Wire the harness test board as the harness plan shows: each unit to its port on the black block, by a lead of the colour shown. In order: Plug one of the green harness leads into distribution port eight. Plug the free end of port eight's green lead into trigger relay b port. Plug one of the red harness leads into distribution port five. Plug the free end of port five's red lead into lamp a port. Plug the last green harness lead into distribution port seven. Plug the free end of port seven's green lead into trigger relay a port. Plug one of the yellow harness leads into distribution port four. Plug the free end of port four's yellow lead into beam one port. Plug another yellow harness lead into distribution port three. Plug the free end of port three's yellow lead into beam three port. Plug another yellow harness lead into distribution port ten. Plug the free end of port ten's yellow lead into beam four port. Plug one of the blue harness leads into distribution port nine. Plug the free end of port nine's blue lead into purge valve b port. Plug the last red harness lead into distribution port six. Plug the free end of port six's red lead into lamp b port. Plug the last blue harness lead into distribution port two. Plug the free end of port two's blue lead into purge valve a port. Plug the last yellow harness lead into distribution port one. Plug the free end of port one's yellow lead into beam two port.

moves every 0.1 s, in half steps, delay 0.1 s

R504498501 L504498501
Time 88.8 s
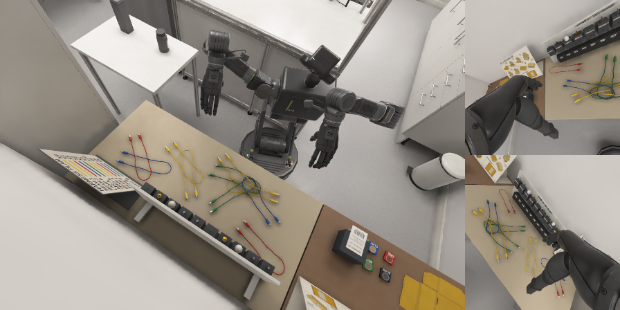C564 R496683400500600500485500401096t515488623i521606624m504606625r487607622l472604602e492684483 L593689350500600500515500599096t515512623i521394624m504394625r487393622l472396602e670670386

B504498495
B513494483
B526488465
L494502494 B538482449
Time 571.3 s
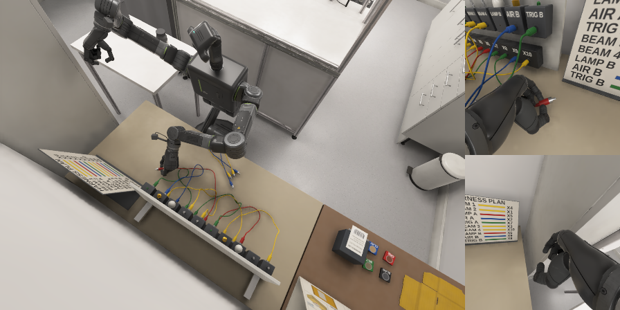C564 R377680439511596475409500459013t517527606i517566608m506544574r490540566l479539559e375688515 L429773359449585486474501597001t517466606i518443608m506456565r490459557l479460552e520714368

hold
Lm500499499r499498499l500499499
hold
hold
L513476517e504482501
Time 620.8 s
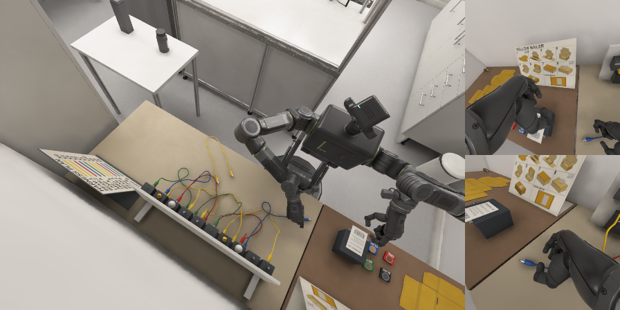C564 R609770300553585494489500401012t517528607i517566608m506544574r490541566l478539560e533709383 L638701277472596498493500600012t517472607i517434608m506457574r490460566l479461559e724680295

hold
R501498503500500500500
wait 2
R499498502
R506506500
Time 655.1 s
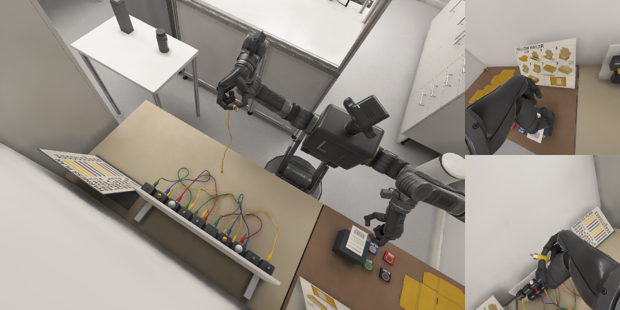C564 R511635353522538410403500476001t517534606i518557608m507545562r490543556l478541551e533690432 L638701277473596498493500600012t517472607i517434608m506457574r490460566l479461559e724680295

hold
hold
hold
hold
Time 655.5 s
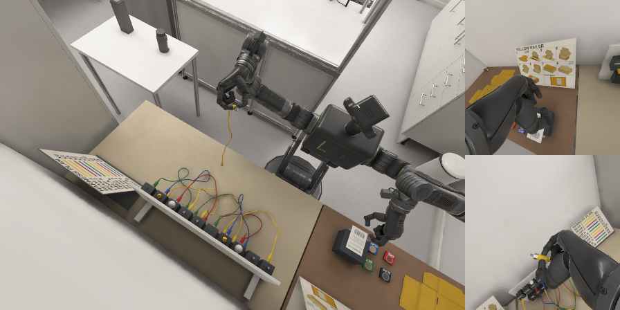C564 R511635353522538410403500476001t517534606i518557608m507545562r490543556l478541551e533690432 L638701277473596498493500600012t517472607i517434608m506457574r490460566l479461559e724680295

hold
hold
hold
hold
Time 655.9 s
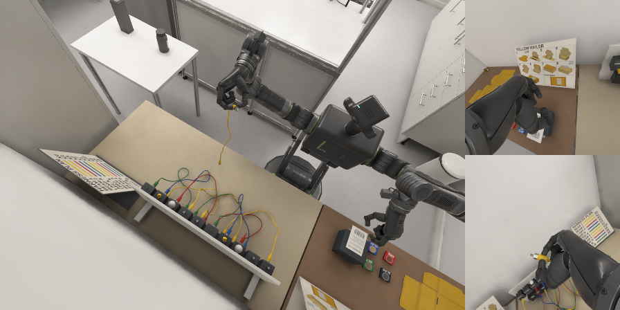C564 R511635353522538410403500476001t517534606i518557608m507545562r490543556l478541551e533690432 L638701277473596498493500600012t517472607i517434608m506457574r490460566l479461559e724680295

hold
hold
hold
hold
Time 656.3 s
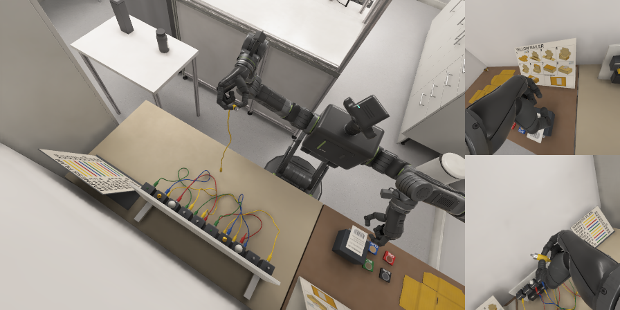C564 R511635353522538410403500476001t517534606i518557608m507545562r490543556l478541551e533690432 L638701277473596498493500600012t517472607i517434608m506457574r490460566l479461559e724680295

hold
hold
hold
hold
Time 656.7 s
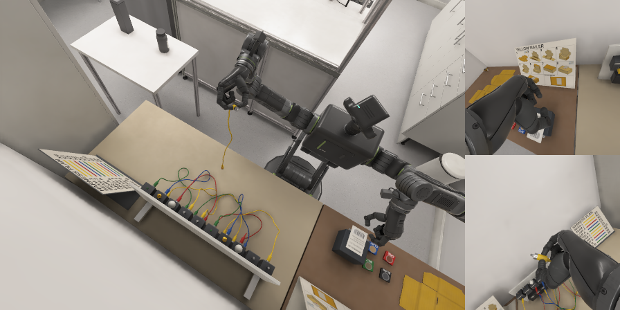C564 R511635353522538410403500476001t517534606i518557608m507545562r490543556l478541551e533690432 L638701277473596498493500600012t517472607i517434608m506457574r490460566l479461559e724680295

hold
hold
hold
hold
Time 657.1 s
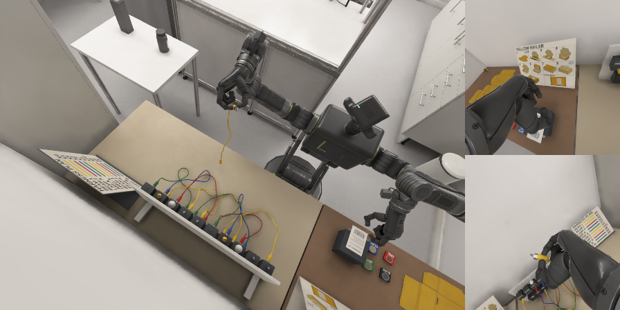C564 R511635353522538410403500476001t517534606i518557608m507545562r490543556l478541551e533690432 L638701277473596498493500600012t517472607i517434608m506457574r490460566l479461559e724680295

hold
hold
hold
hold
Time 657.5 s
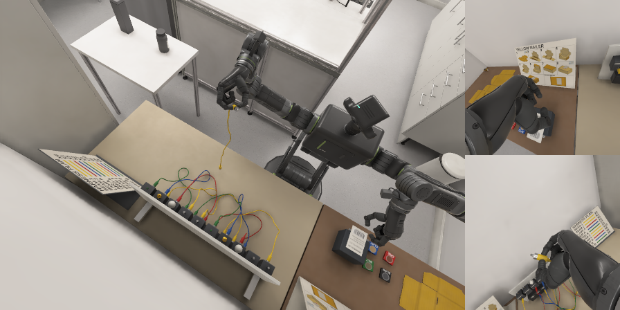C564 R511635353522538410403500476001t517534606i518557608m507545562r490543556l478541551e533690432 L638701277473596498493500600012t517472607i517434608m506457574r490460566l479461559e724680295

hold
hold
hold
hold
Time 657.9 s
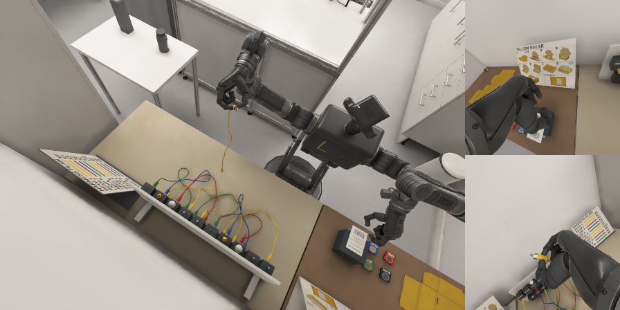C564 R511635353522538410403500476001t517534606i518557608m507545562r490543556l478541551e533690432 L638701277473596498493500600012t517472607i517434608m506457574r490460566l479461559e724680295

hold
hold
hold
hold
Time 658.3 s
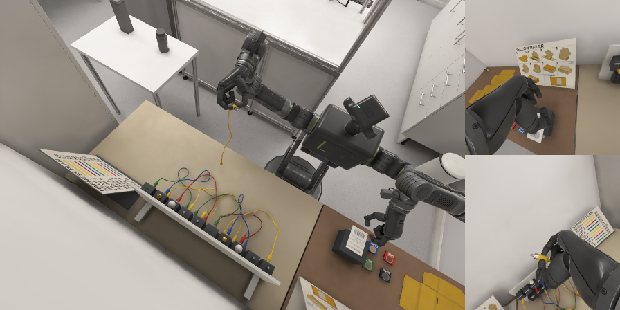C564 R511635353522538410403500476001t517534606i518557608m507545562r490543556l478541551e533690432 L638701277473596498493500600012t517472607i517434608m506457574r490460566l479461559e724680295

hold
hold
hold
hold
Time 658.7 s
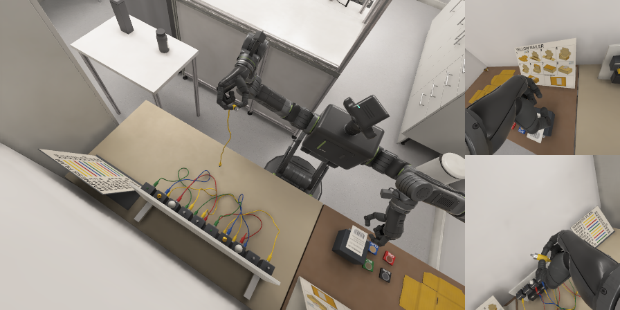C564 R511635353522538410403500476001t517534606i518557608m507545562r490543556l478541551e533690432 L638701277473596498493500600012t517472607i517434608m506457574r490460566l479461559e724680295

hold
hold
hold
hold
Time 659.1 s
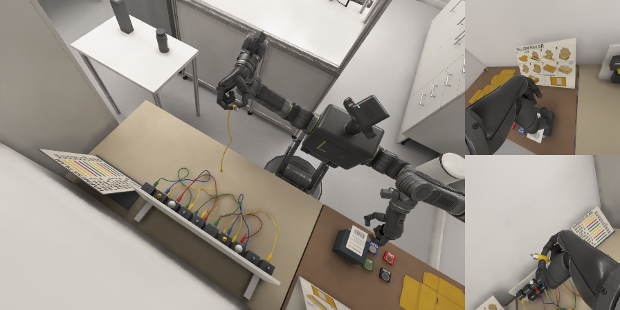C564 R511635353522538410403500476001t517534606i518557608m507545562r490543556l478541551e533690432 L638701277473596498493500600012t517472607i517434608m506457574r490460566l479461559e724680295

hold
hold
hold
R522514486501502503500
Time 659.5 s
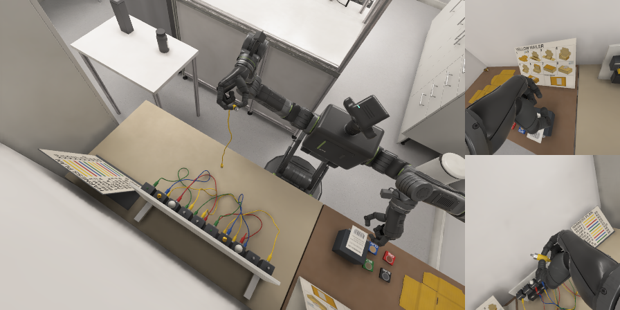C564 R511635353522538410403500476001t517534606i518557608m507545562r490543556l478541551e533690432 L638701277473596498493500600012t517472607i517434608m506457574r490460566l479461559e724680295

R540532469504506508500
R555548456505508510500
R559550452507508511500
R561552451507508511500
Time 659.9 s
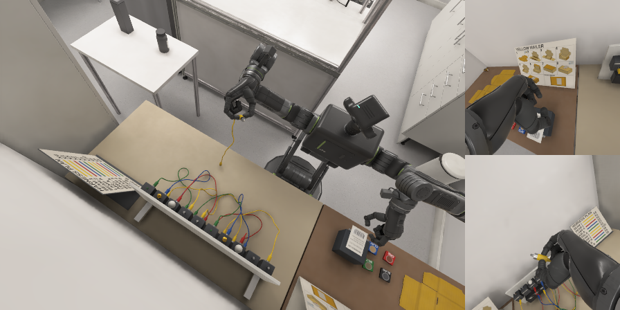C564 R519643346516541410402495481001t517534606i518557608m507545562r490543556l478541551e532693433 L638701277473596498493500600012t517472607i517434608m506457574r490460566l479461559e724680295

R561554451507510511500
R559554451507510511500
R560556449507508511500e500494487
R558558448508508509500e502488482
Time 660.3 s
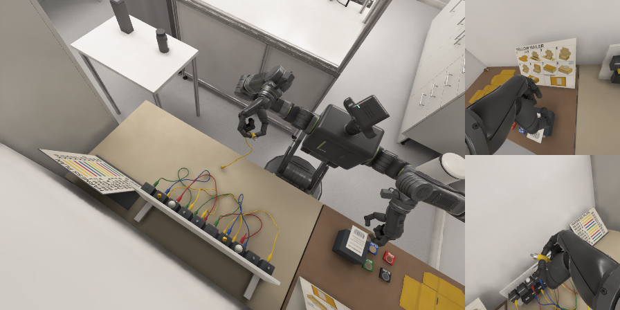C564 R529654336507546411402489487001t517534606i518557608m507545562r490543556l478541551e531694431 L638701277473596498493500600012t517472607i517434608m506457574r490460566l479461559e724680295

R556560449508510507500
R552568446511514504500
R551578439515516501500
R547586436516518497500
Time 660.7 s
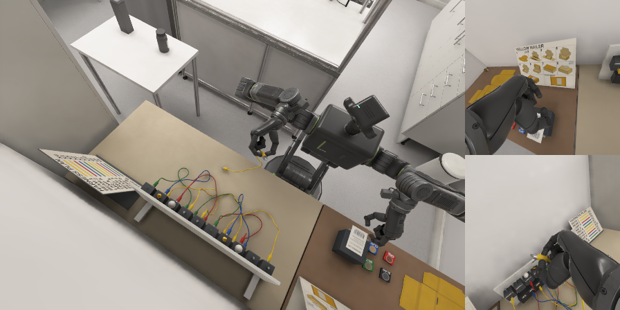C564 R539667326498552414401486494001t517534606i518557608m507545562r490543556l478541551e532691424 L638701277473596498493500600012t517472607i517434608m506457574r490460566l479461559e724680295

R544592433517520493500
R540598433518522491500e515472419
R536598432517522489500
R534602433517524487500
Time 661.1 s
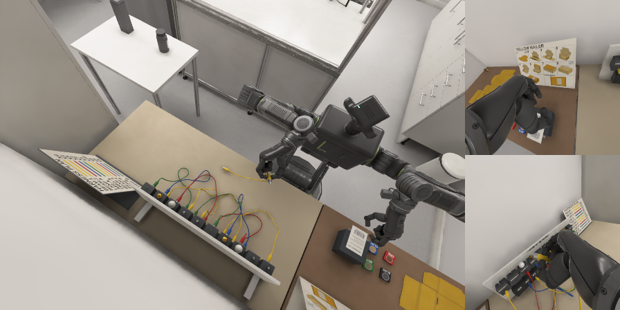C564 R546686313489561422401491507001t517534606i518557608m507545562r490543556l478541551e534686409 L638701277473596498493500600012t517472607i517434608m506457574r490460566l479461559e724680295

R529602434518524485500
R527604435518526485500
R525604434516526484500e536496402
R527606440516526484500e542494409
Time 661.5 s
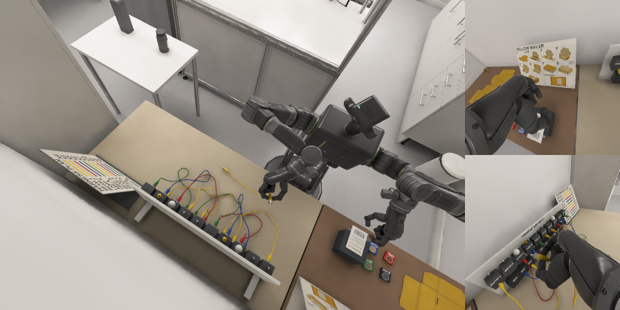C564 R551707300484571431403500523001t517534606i518557608m507545562r490543556l478541551e539686390 L638701277473596498493500600012t517472607i517434608m506457574r490460566l479461559e724680295

R529606447515526482500e546494414
R532612456515526480500e544508416
R536612464513526481500e541520419
R538614471513524481500e538526426
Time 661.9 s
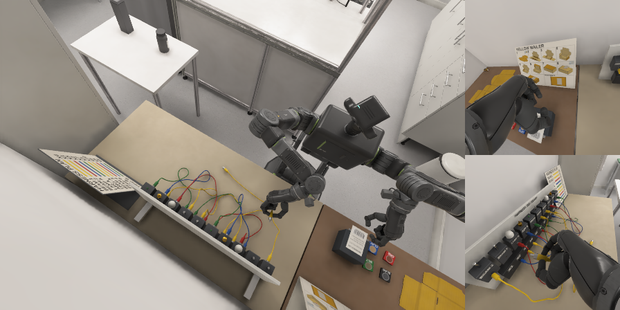C564 R556729291481579442409508540001t517534606i518557608m507545562r490543556l478541551e547686374 L638701277472596498493500600012t517472607i517434608m506457574r490460566l479461559e724680295

R536614476510522482500e536530432
R526616473508520484500e530542436
R510614465506516487500e522556442
R487608451505510491500e516570448
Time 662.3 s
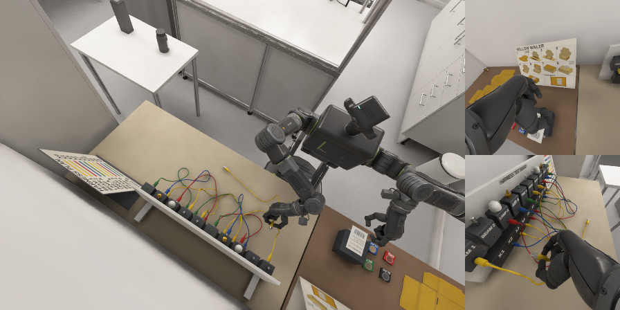C564 R562751285482584449416514552001t517534606i518557608m507545562r490543556l478541551e553694362 L639701277472596498493500600012t517472607i517434608m506457574r490460566l479461559e724680295

R468600438e514576452
R455580427499502497500t503519488i504481487e521574452
R450564424
R454534431498500499500
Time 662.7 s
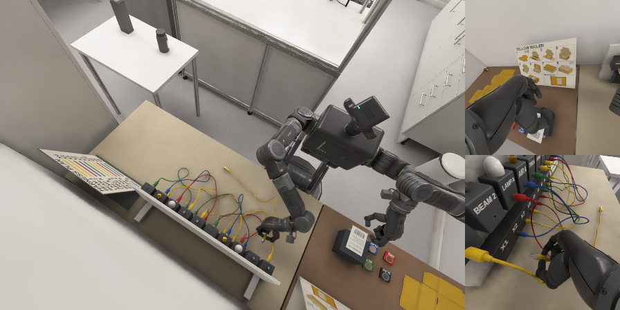C564 R555768272483585451418516555001t517534606i519557608m507545562r490543556l478541551e557707353 L638701277472596498493500600012t517472607i517434608m506457574r490460566l479461559e724680295

R466516450
R480500472
R489498488
hold
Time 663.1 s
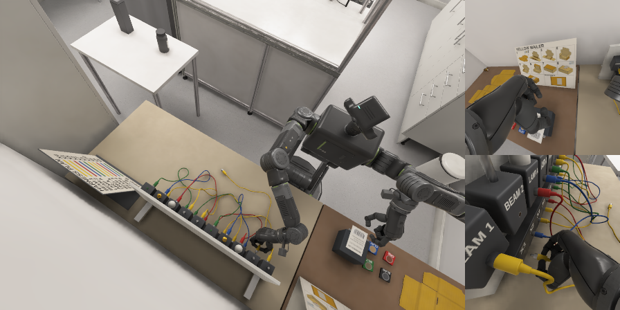C564 R550771265483585451418516555001t517535606i519557608m507545562r490543556l478541551e561712349 L639701277472596498493500600012t517472607i517434608m506457574r490460566l479461559e724680295

hold
R499496502
hold
hold
hold
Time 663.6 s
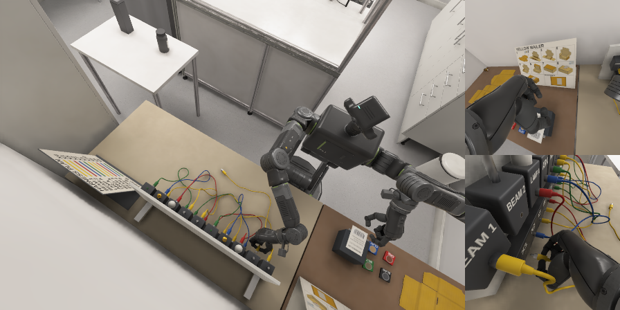C564 R550771265483585450418516555001t517535606i519557608m507545562r490543556l478541551e561712349 L639701277472596498493500600012t517472607i517434608m506457574r490460566l479461559e724680295

hold
R496498505
hold
hold
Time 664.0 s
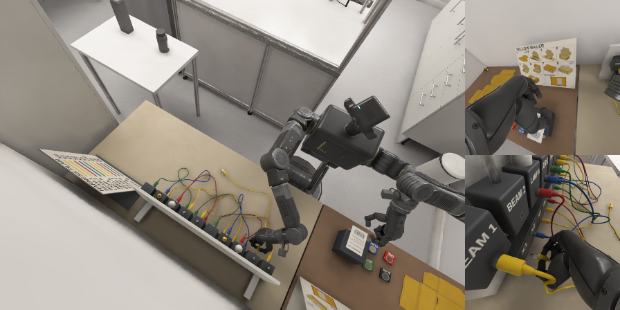C564 R550771265483585450418516554001t517535606i519557608m507545562r490543556l478541551e561712349 L639701277472596498493500600012t517472607i517434608m506457574r490460566l479461559e724680295

hold
R496498499501502498500
R493498496501504498500
R489498494503504499500
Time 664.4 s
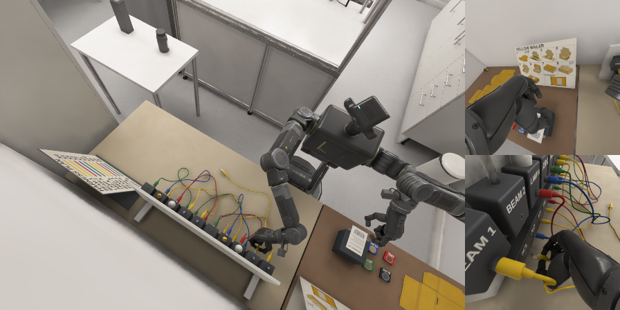C564 R549771264483586451418516555001t517535606i519557608m507545562r490543556l478541551e562712349 L639701277472596498493500600012t517472607i517434608m506457574r490460566l479461559e724680295

R489498494
R490498492
R494498492
R494498492
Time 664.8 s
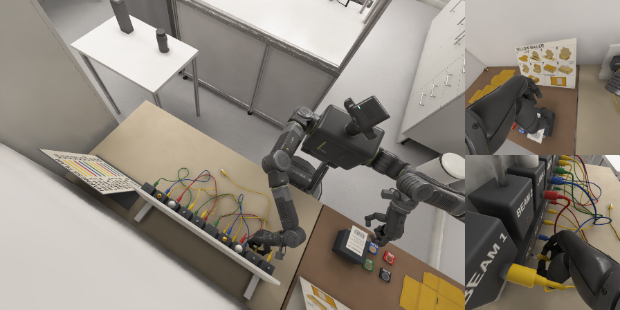C564 R547771262483586452419516556001t517535606i519557608m507545562r490543556l478541551e564713347 L639701277472596498493500600012t517472607i517434608m506457574r490460566l479461559e724680295

R494498494
R493496496
hold
hold
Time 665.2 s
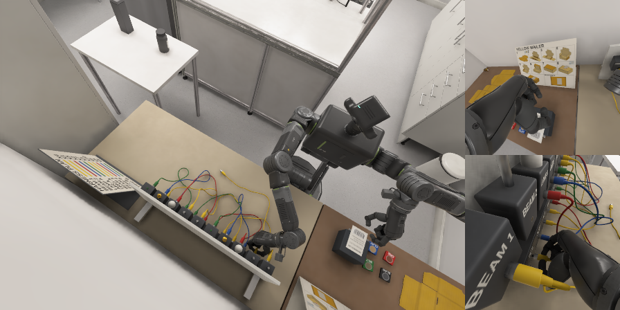C564 R547771262483586452419515556001t516535606i519557608m507545562r490543556l478541551e565714347 L639701277472596498493500600012t517472607i517434608m506457574r490460566l479461559e724680295

R496498499
hold
R495496496
R494496494
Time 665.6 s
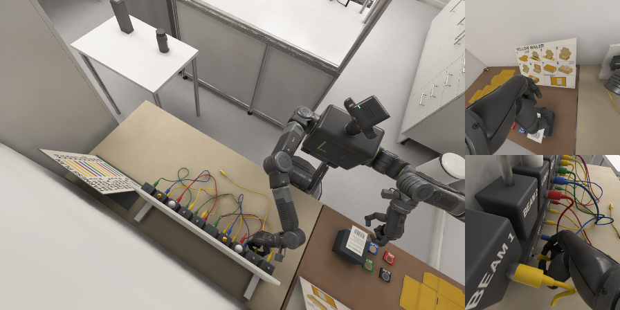C564 R547771261483586452419515556001t516535606i519557608m507545562r490543556l478541551e565714347 L639701277472596498493500600012t517472607i517434608m506457574r490460566l479461559e724680295

R493498489
R491498489
R490498486
R490498486
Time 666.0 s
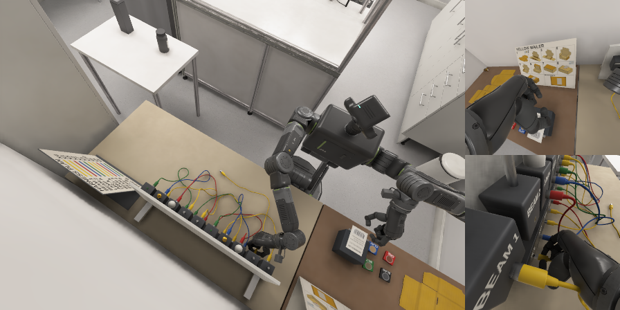C564 R546771260483586452419515556001t515535606i519557608m507545562r490543556l478541551e567715345 L639701277472596498493500600012t517472607i517434608m506457574r490460566l479461559e724680295

R493498489
hold
hold
hold
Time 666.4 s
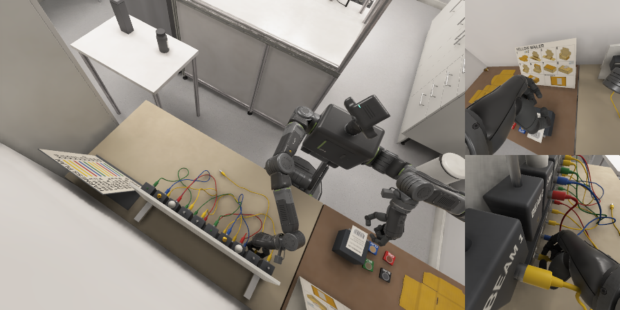C564 R546771260483586452419515557001t515535605i518558608m507545562r490543556l478541551e567716345 L639701278472596498493500600012t517472607i517434608m506457574r490460566l479461559e724680295

R494498494t502510495i502489494
R496496499t500500501i500499500
R497496501t500499500i500501500
R501498504t501498500i500501500
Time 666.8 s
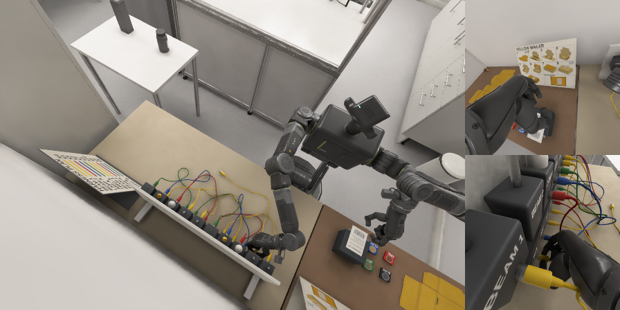C564 R546771260483586452419516556002t514534606i518559609m507545562r490543556l478541551e567715345 L639701277472596498493500600012t517472607i517434608m506457574r490460566l479461559e724680295

Rt501497500i500501500
R503494510t501497500i500502500
R509476518t501492501i499508500m500499504r500498504l500500502
R518456534t501495500i499508499m500499506r500499504l500499503
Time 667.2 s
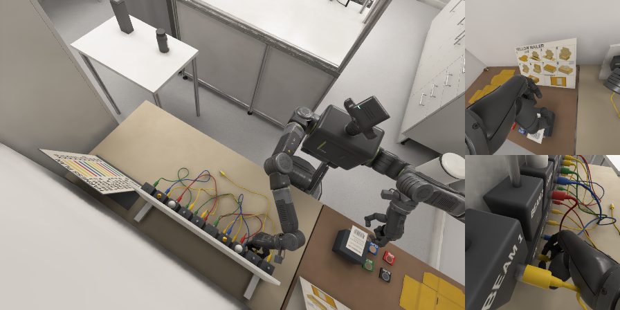C564 R547770261483586452419516556008t516530606i518562608m507545563r490542557l478541552e565714346 L638701277472596498493500600012t517472607i517434608m506457574r490460566l479461559e724680295

R530440555t501498500i499504499m500500507r500498507l501498506
R540436573t501501500m499500506
R548434582i500499500m499500505r500500503l500500503
R552434588m500499504r500500502l500500502
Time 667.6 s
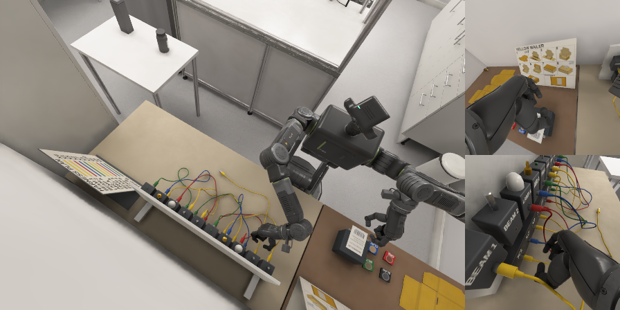C564 R554758272483586451419516556012t517528606i517567607m506544572r490541563l479539557e558703354 L639701277472596498493500600012t517472607i517434608m506457574r490460566l479461559e724680295

R552434588m500500502r500500502l500500502
R551436585m500500501e487436544
R547440580m500500501r500500502e500426542
R539450566e512424538
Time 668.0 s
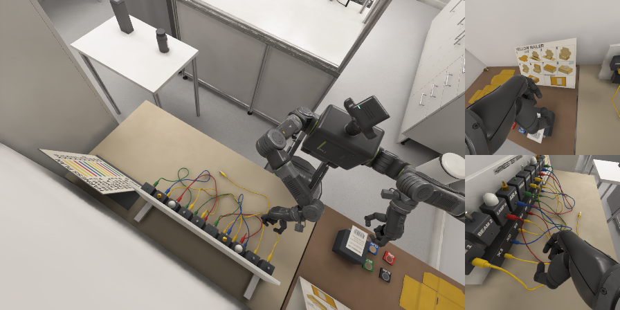C564 R563747288483586451419516556012t517528606i517567608m506543574r490541565l479539559e554691363 L638701277472596498493500600012t517472607i517434608m506457574r490460566l479461559e724680295

R523468544e510450527
hold
R501498504
hold
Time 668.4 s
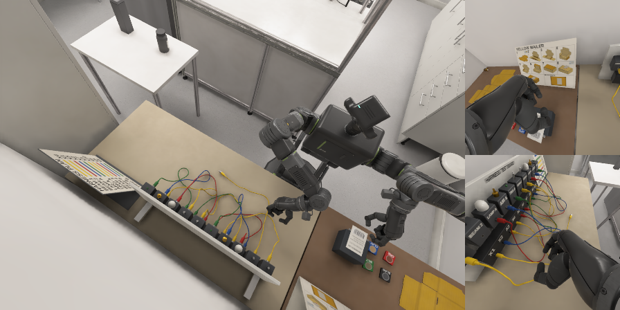C564 R566743293483586452419516556012t517528606i517567608m506543574r490541566l479539559e555685366 L639701277472596498493500600012t517472607i517434608m506457574r490460566l479461559e724680295

hold
hold
Rt496496506
Rt493498508
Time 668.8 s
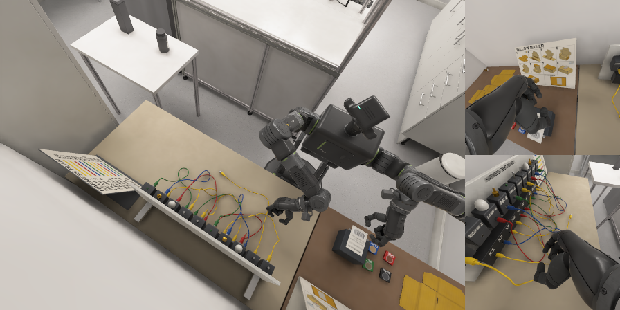C564 R566743293483586452419515556012t516527607i517567608m506543574r490541566l479539559e556685366 L639701277472596498493500600012t517472607i517434608m506457574r490460566l479461559e724680295

Rt492492508
Rt493485506
Rt495481505
Rt496482504
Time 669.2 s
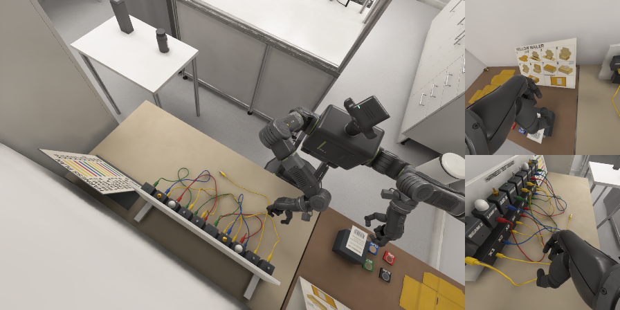C564 R566743293483586452419515556027t507512617i517567608m506543574r490541566l479539559e556685366 L638701277472596498493500600012t517472607i517434608m506457574r490460566l479461559e724680295

Rt496483502
Rt496483500
Rt497483499
Rt498486498
